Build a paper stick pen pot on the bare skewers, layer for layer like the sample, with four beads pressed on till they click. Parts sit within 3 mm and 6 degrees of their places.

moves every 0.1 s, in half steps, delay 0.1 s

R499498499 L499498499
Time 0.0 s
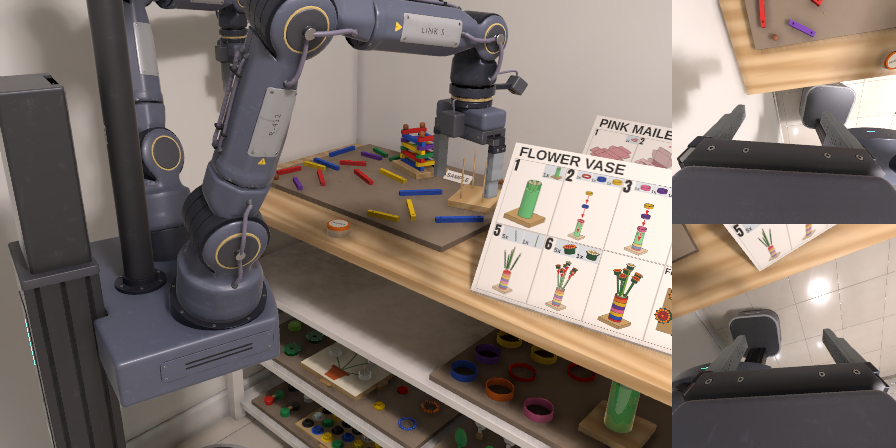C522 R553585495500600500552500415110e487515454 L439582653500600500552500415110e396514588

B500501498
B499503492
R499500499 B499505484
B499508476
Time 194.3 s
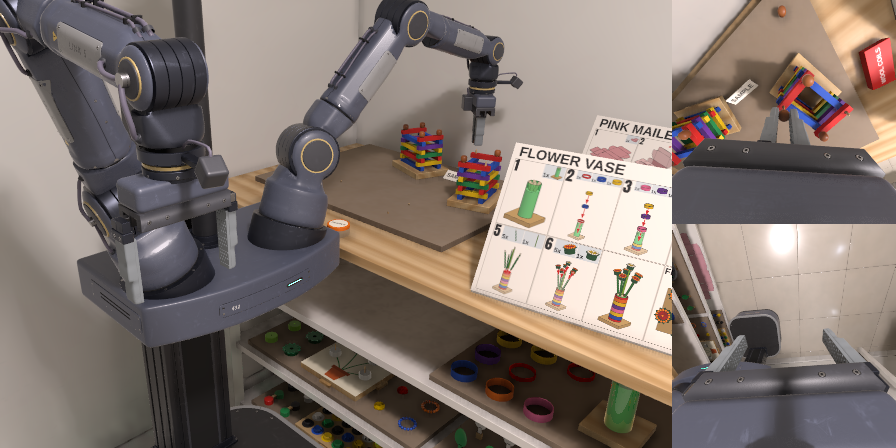C522 R458585412500600500429500430110e403515467 L592611648500600500502500400015e536530598

L497516500
L497514500
L497516500
L497518500
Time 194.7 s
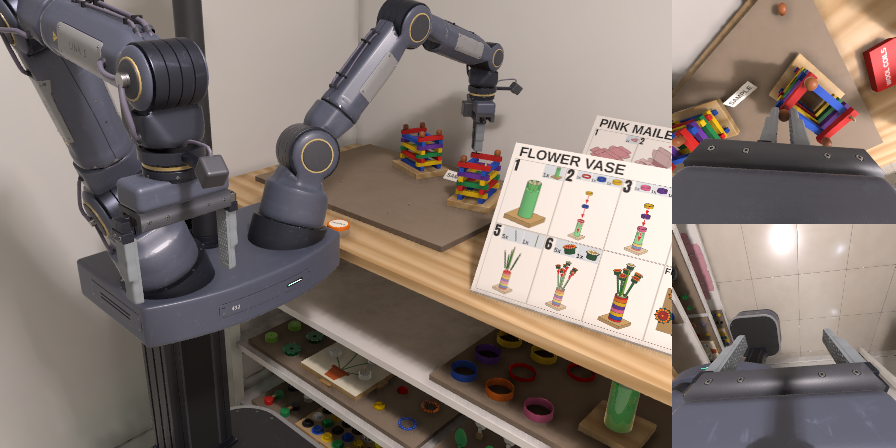C522 R458585412500600500429500430110e403515467 L592615648500600500502500400015e536531598

L497522500
L499530499
hold
hold
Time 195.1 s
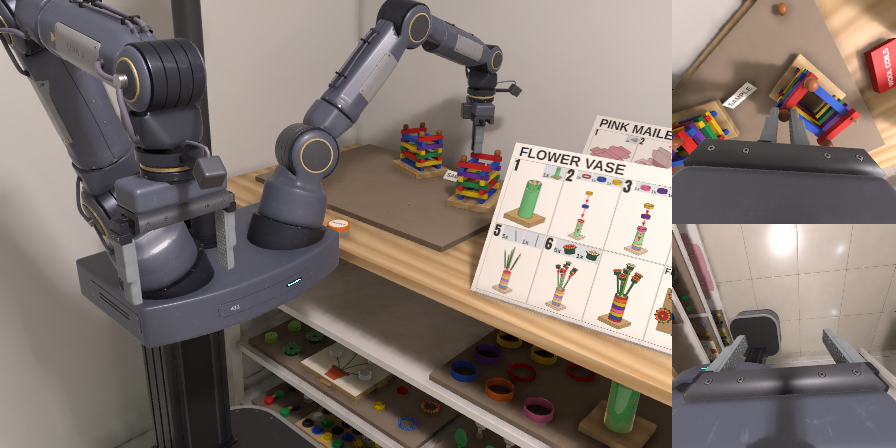C522 R458585412500600500429500430110e403515467 L592616648501600501502501400015e537532599

L497520500
hold
hold
L497514500
L497506500
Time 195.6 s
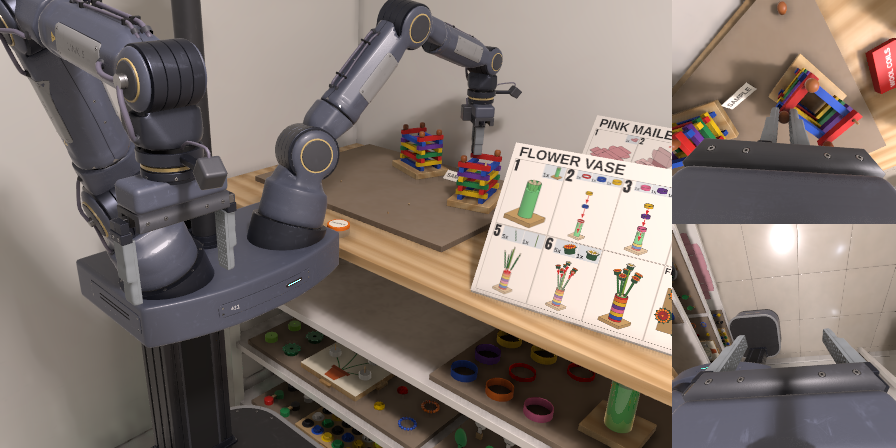C522 R458585412500600500429500430110e403515467 L592617648501600500502500400014e537532599

L497500500
L497494500
L497492500
hold
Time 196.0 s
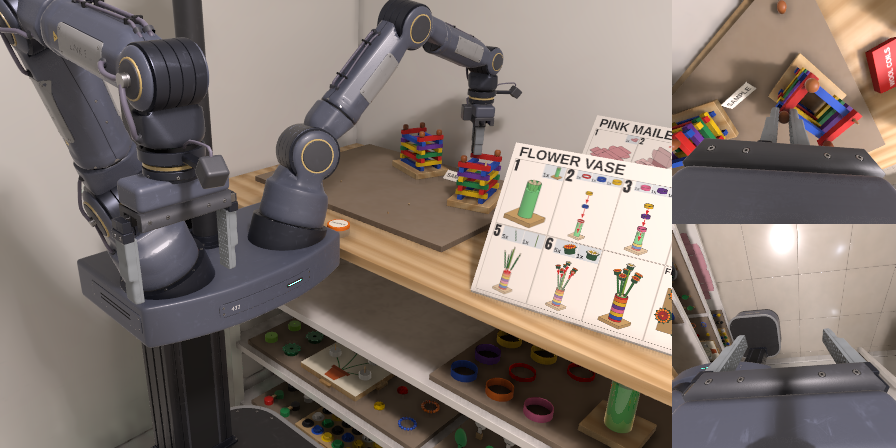C522 R458585412500600500429500430110e403515467 L592617648500600500502500400014e537532598

hold
hold
L499500501500500500518
L499502501
hold
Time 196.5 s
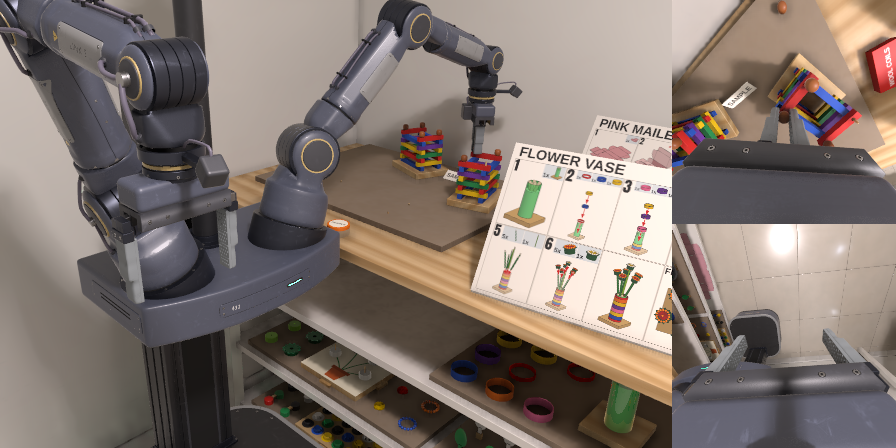C522 R458585412500600500429500430110e403515467 L592617648500600501502501400014e537532599

hold
hold
hold
hold
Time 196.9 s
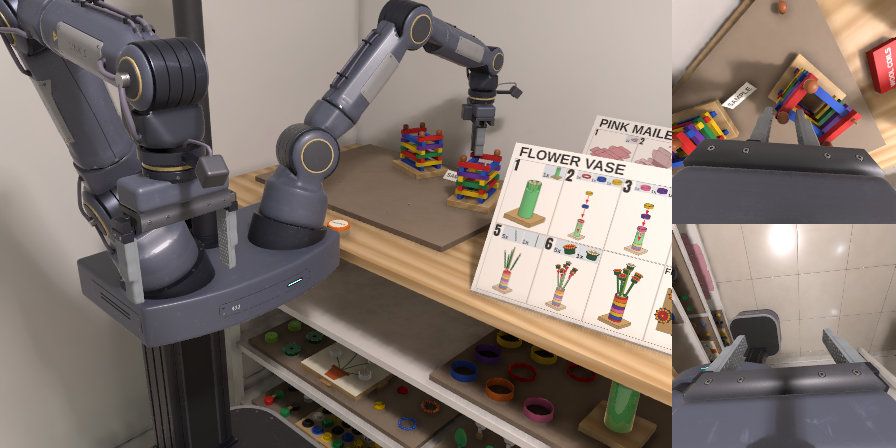C522 R458585412500600500429500430110e403515467 L592617648500600500502500400032e537532599

hold
L513474501499504493496
L533452504498508487500
L562450511500510480500
L586470515498512479500
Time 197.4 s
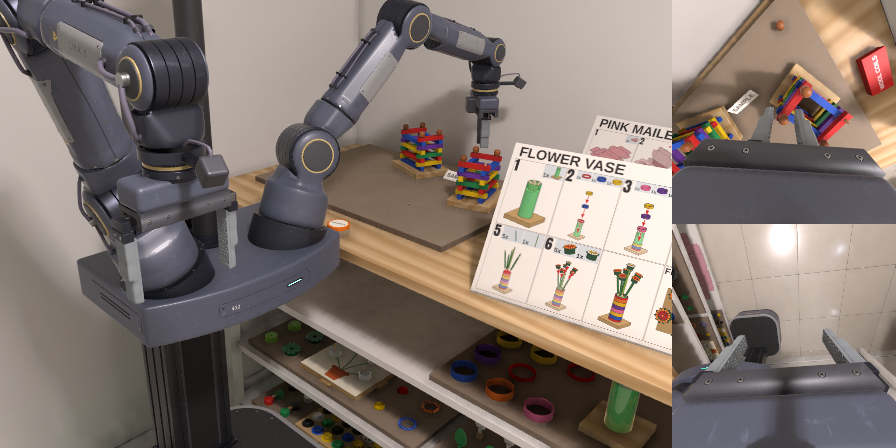C522 R458585412500600500429500430110e403515467 L599610649508600500498500400028e537532599

L601496517498512476500
L598522515498514476500
L582550513498514476500
L567570509498512476500
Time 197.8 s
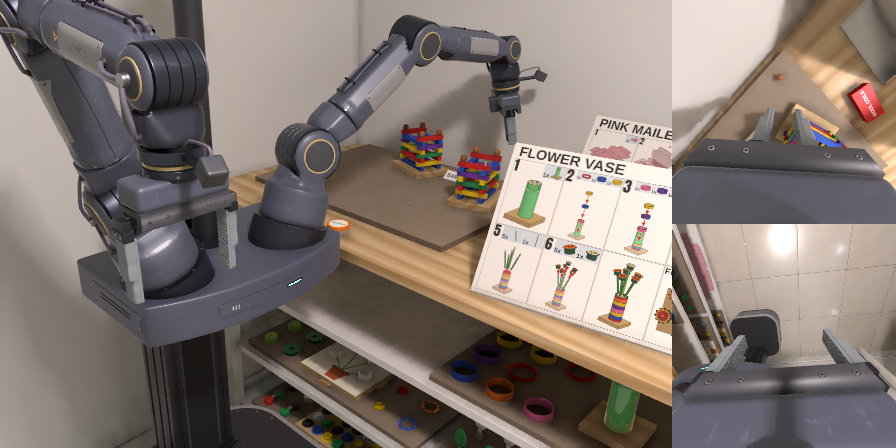C522 R458585412500600500429500430110e403515467 L619613652523597497488499401028e545544605

L550588507497512475500
L533592504497514477500
L516592501497512486500
L506578500500510494500
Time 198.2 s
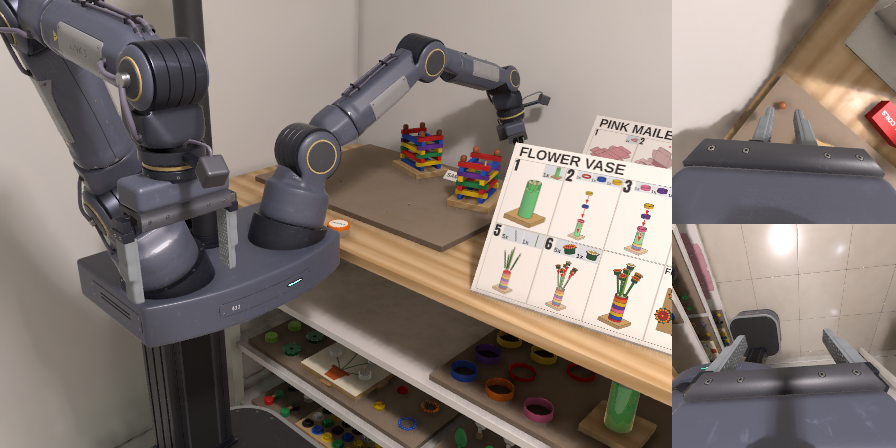C522 R458585412500600500429500430110e403515467 L627632653536593492479499402028e548553611

L500542500
L497512500
L497498500
hold
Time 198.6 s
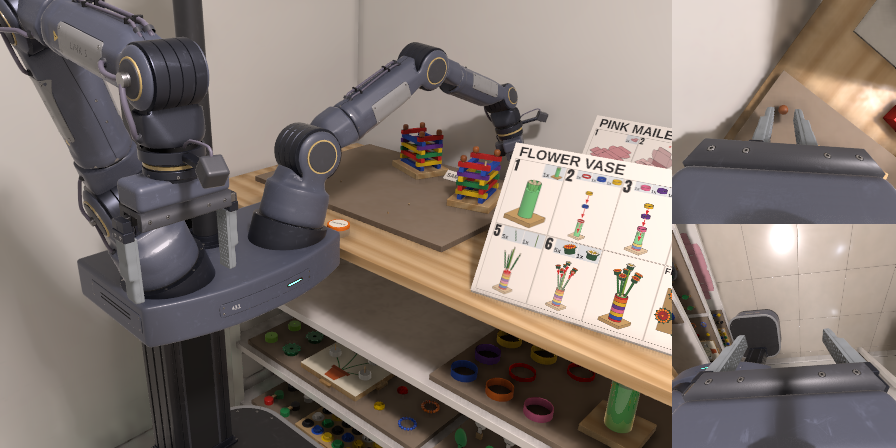C522 R458585412500600500429500430110e403515467 L627638653536593491476500403028e549556612

L499500499
L504514499
L508526497
L510528498
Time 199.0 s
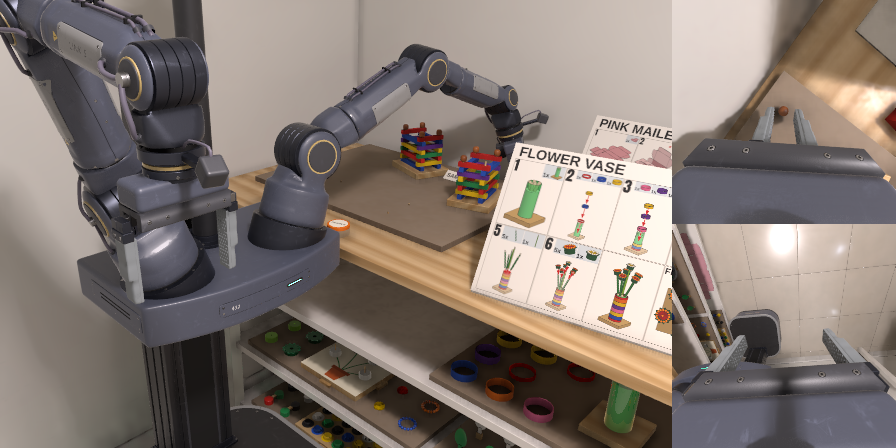C522 R458585412500600500429500430110e403515467 L629641653536593491477500403028e550558613

L507518499499500499500
hold
L497502500
L497498500
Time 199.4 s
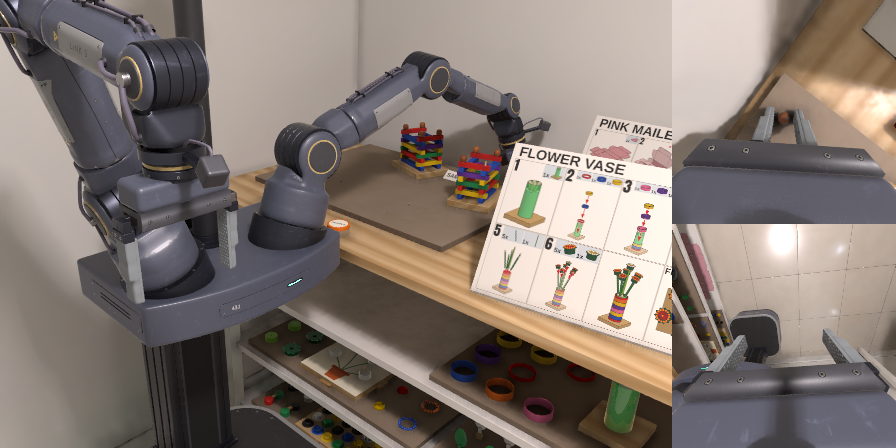C522 R458585412500600500429500430110e403515467 L630644652537593491476499403028e551561613

hold
L497498500500500500481
hold
hold
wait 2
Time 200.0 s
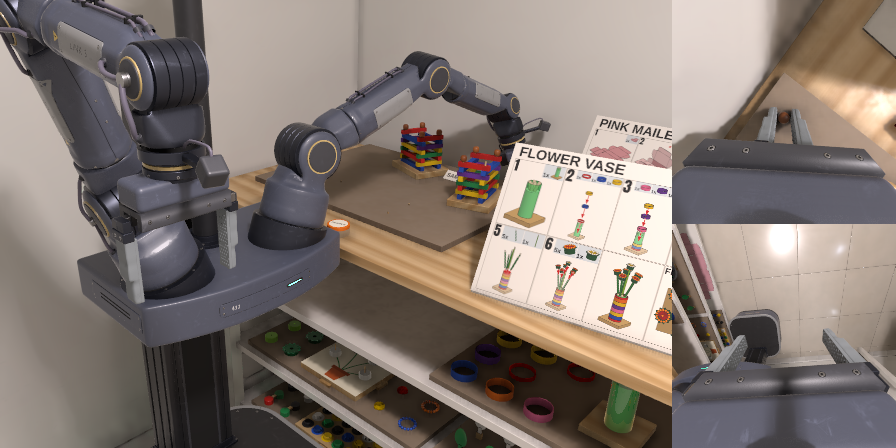C522 R458585412500600500429500430110e403515467 L630644652537593491477499403014e551561613

hold
L497492500
L492472503
L482448507503502500500
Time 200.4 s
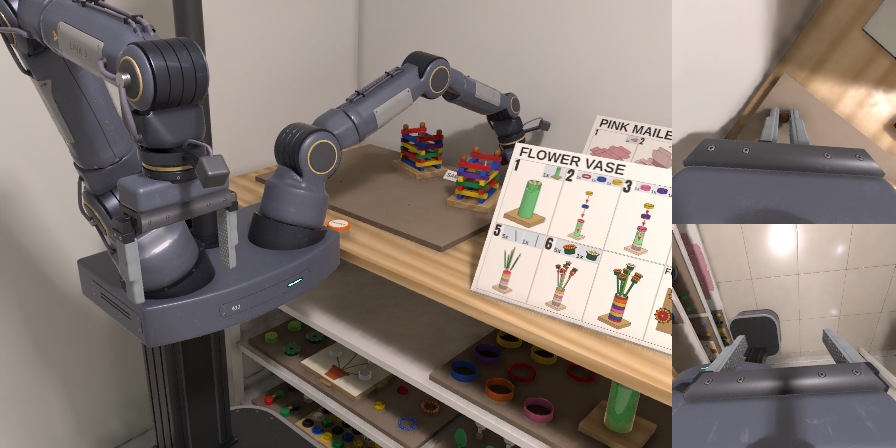C522 R458585412500600500429500430110e403515467 L630642653537593491477499403014e550560613

L463434517
L447432526500500500500
L432448535
L424472537
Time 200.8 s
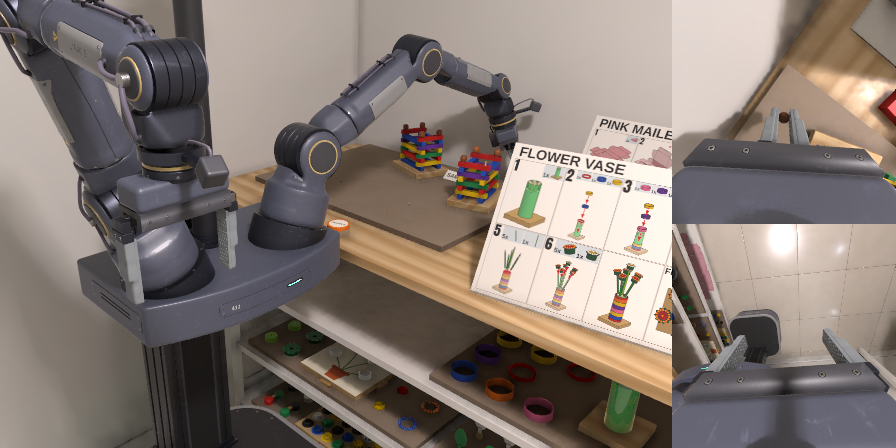C522 R458585412500600500429500430110e403515467 L622631657537593492476501403014e546552613

L432516532
L448552525
L469572514
L485566507
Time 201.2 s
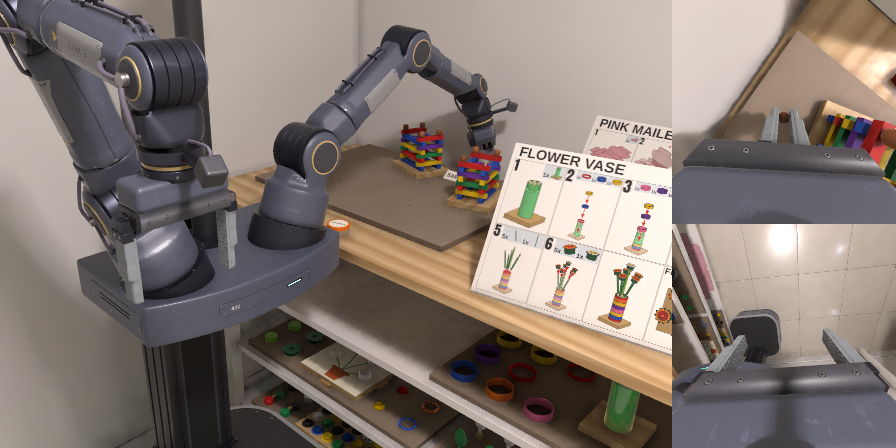C522 R458585412500600500429500430110e403515467 L609638663537593491476500403014e540548617

L494542503
L499516499
L499502499
hold
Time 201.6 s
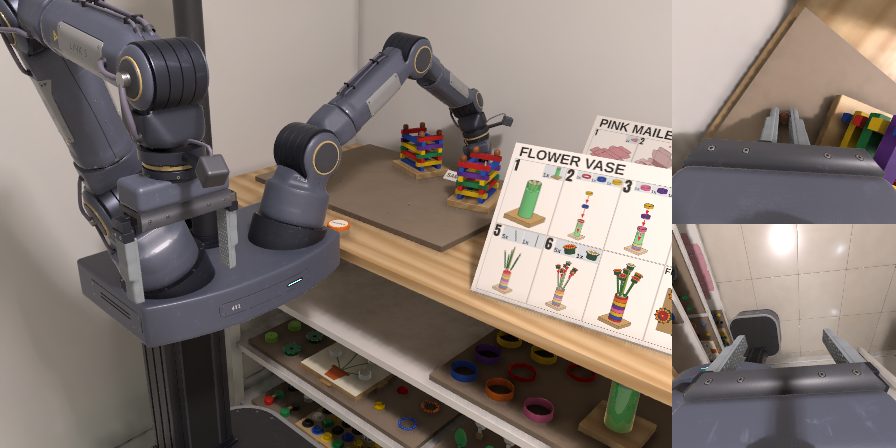C522 R458585412500600500429500430110e403515467 L609644663537593491476500403014e541551618

hold
hold
L497498500500500500518
hold
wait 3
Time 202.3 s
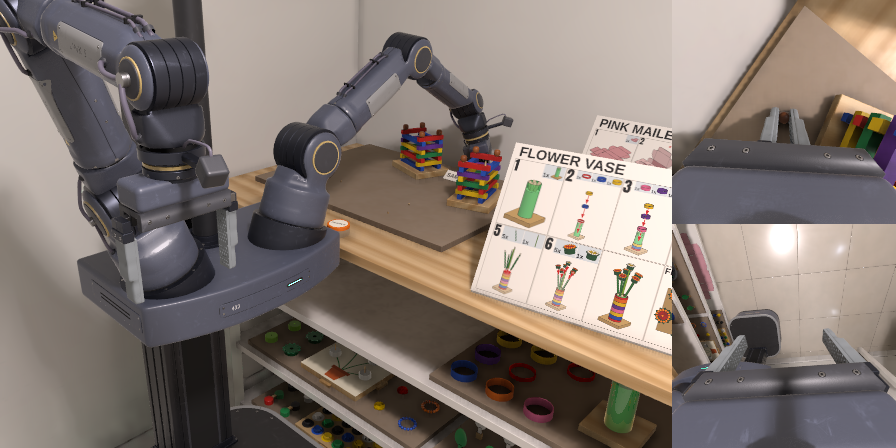C522 R458585412500600500429500430110e403515467 L609644663536593491476500403028e541551618

hold
L497488500500500503500
L497472500501500507500
L497466500504500513500
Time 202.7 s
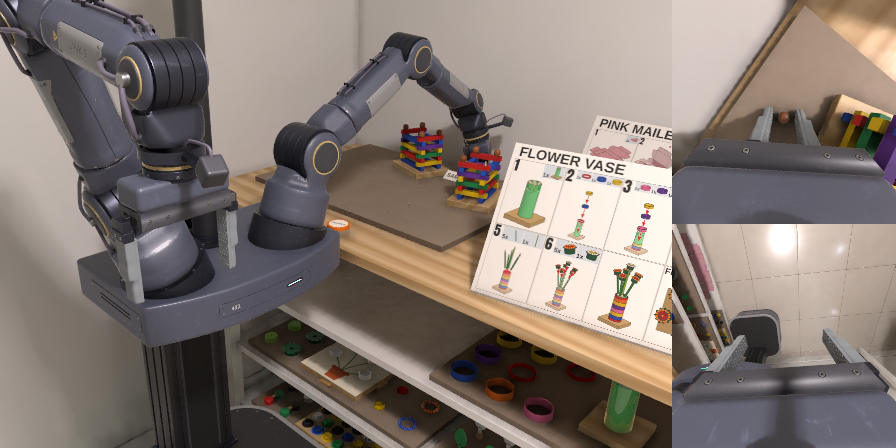C522 R458585412500600500429500430110e403515467 L609643663535593491476500403032e541551617

L496472501506500523500
L496480501506500528500
L496484501507500530500
L494490500509500531500
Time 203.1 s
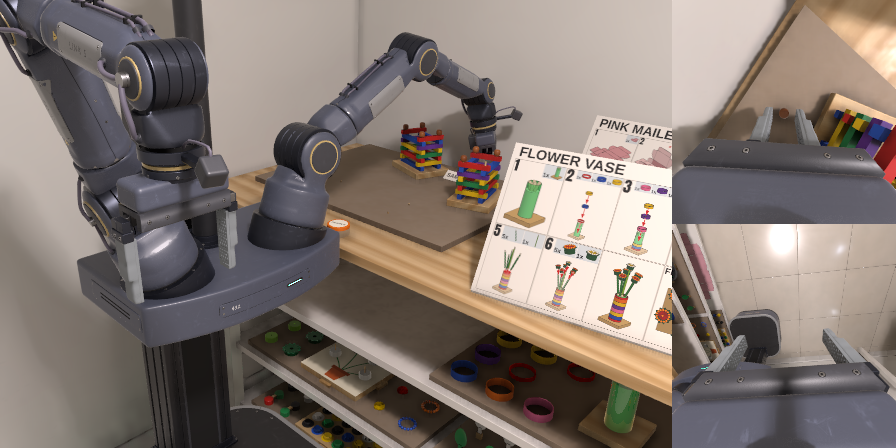C522 R458585412500600500429500430110e403515467 L608638663519598495476500403032e546553614

L494498500509500531500
L494504500506500525500
L497504500
hold
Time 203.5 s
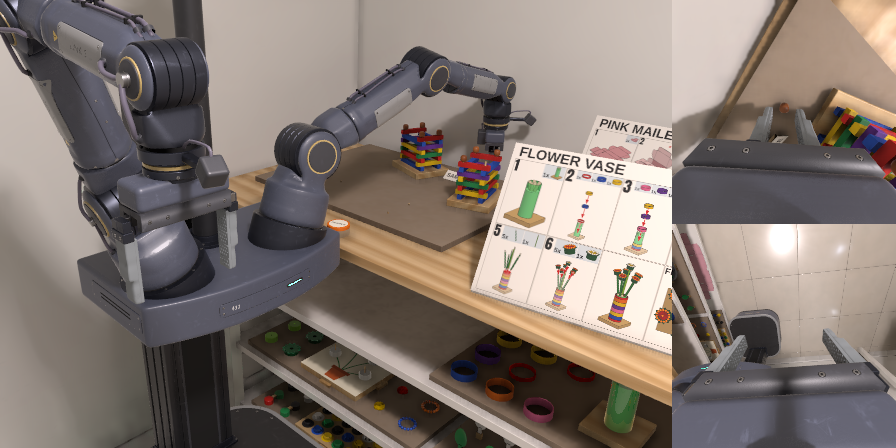C522 R458585412500600500429500430110e403515467 L608638664500600500476500403032e551561612

hold
hold
L496514501
L494528500
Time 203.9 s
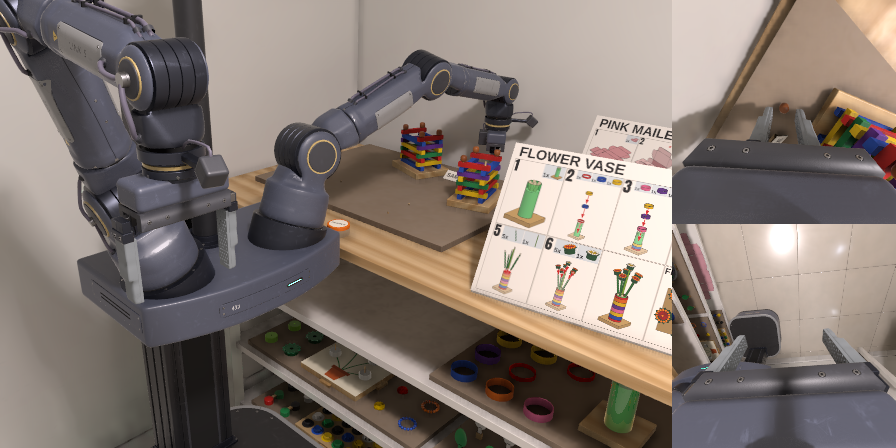C522 R458585412500600500429500430110e403515467 L608639664500600500476500403032e551561613

L494532500
L497520500
L497510500
hold
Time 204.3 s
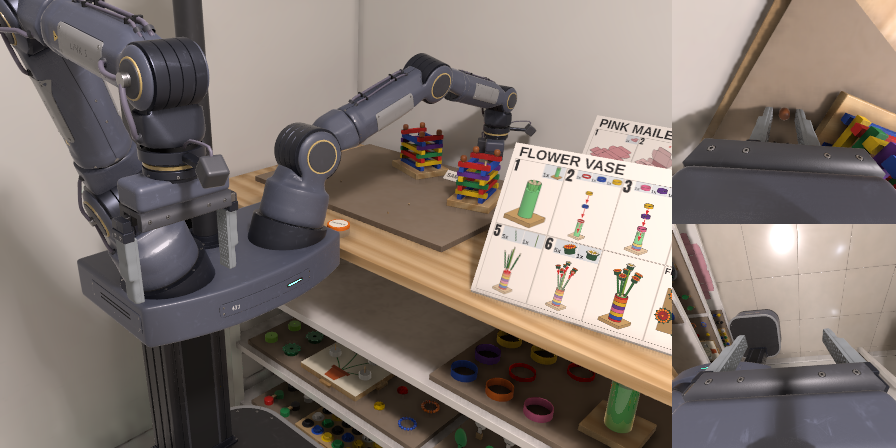C522 R458585412500600500429500430110e403515467 L607644664500600500476500403032e552563613

hold
hold
hold
L497498500499500499468
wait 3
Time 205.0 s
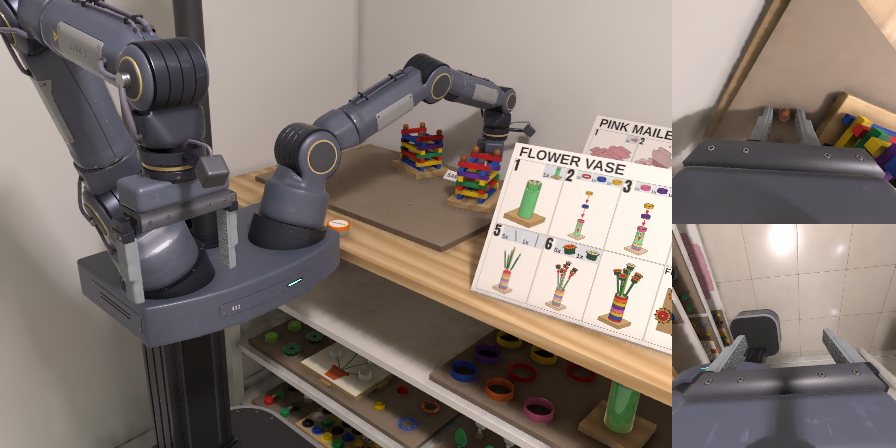C522 R458585412500600500429500430110e403515467 L607644664500600499476499403032e552563613

hold
hold
hold
hold
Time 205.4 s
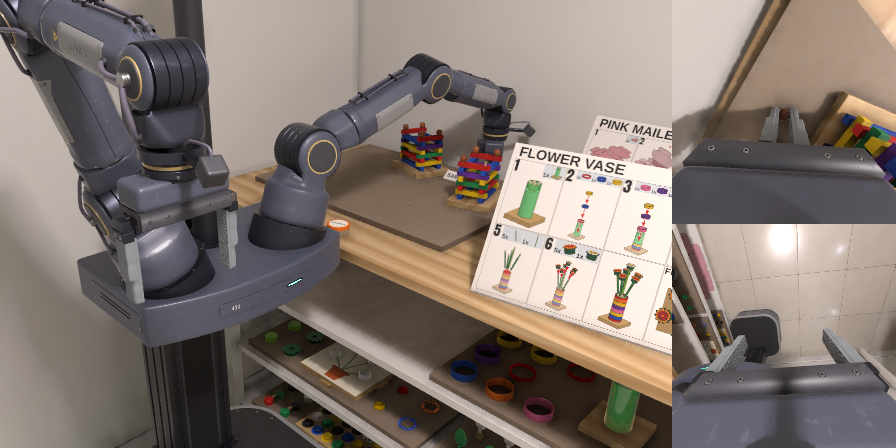C522 R458585412500600500429500430110e403515467 L607644664500600499476499403014e552563613

L499492499
L499464499
L497432500
L496406496
L493396490
